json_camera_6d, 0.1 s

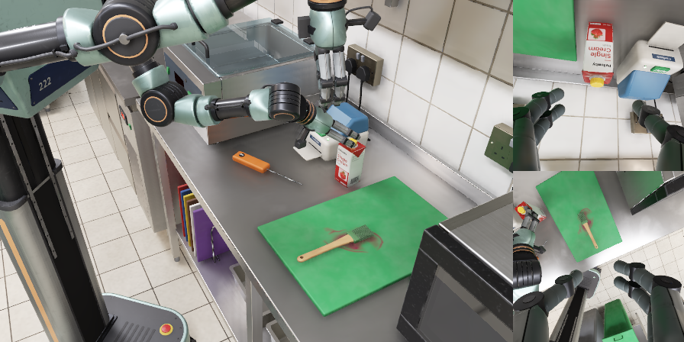R 122 -139 803, 9 79 60, 9 60 -80, 39, tips 0 -29 145, 12 27 146, -12 27 146. L 215 -104 1208, 65 21 73, -59 -47 66, 88, tips 0 53 145, 12 -52 147, -12 -52 147. Camera 1706, -1 -80 -60
{"right": {"position": [0.122, -0.139, 0.803], "rotation": [0.992, -0.125, 0.021, 0.092, 0.598, -0.796], "gripper": 0.039, "thumb": [0.000, -0.029, 0.145], "index": [0.012, 0.027, 0.146], "middle": [-0.012, 0.027, 0.146]}, "left": {"position": [0.215, -0.104, 1.208], "rotation": [-0.488, 0.854, 0.180, -0.587, -0.473, 0.656], "gripper": 0.088, "thumb": [0.000, 0.053, 0.145], "index": [0.012, -0.052, 0.147], "middle": [-0.012, -0.052, 0.147]}}

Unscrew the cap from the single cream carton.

{"right": {"position": [0.122, -0.139, 0.803], "rotation": [0.992, -0.125, 0.021, 0.092, 0.598, -0.796], "gripper": 0.040, "thumb": [0.000, -0.029, 0.145], "index": [0.012, 0.028, 0.146], "middle": [-0.012, 0.028, 0.146]}, "left": {"position": [0.217, -0.099, 1.214], "rotation": [-0.467, 0.859, 0.209, -0.588, -0.479, 0.653], "gripper": 0.083, "thumb": [0.000, 0.048, 0.145], "index": [0.012, -0.048, 0.147], "middle": [-0.012, -0.048, 0.147]}}
